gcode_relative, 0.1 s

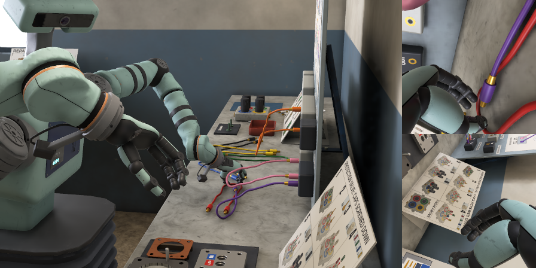R 475 -461 387, 58 -21 -79, 34 94 0, 27, tips 13 20 105, 18 59 106, 4 59 106. L 438 501 21, -3 54 -84, -97 -22 -11, 21, tips 13 -23 104, 17 -56 105, 3 -56 105. Base. Camera 653 -1130 659, -18 94 -28, 98 19 -2

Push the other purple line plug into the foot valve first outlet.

T1 G91 G1 X0.0 Y0.0 Z0.0 A0.0 B0.0 C0.0 S27.4
T2 G91 G1 X-0.1 Y0.0 Z-1.3 A0.0 B0.0 C0.0 S20.8
